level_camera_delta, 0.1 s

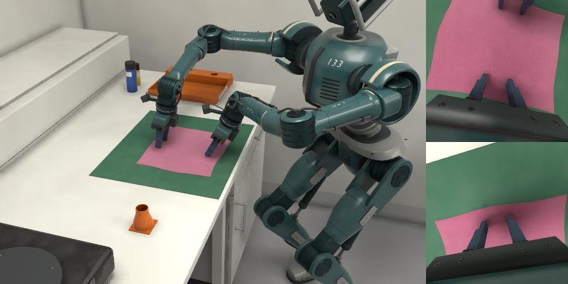R -172 805 1409, -17 98 6, 30 -1 96, 42. L -1 804 1355, -44 89 14, 31 0 95, 42. Base. Camera 824, 0 50 87, 100 -1 0

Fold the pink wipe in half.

R501504500 L499503500 B500500500
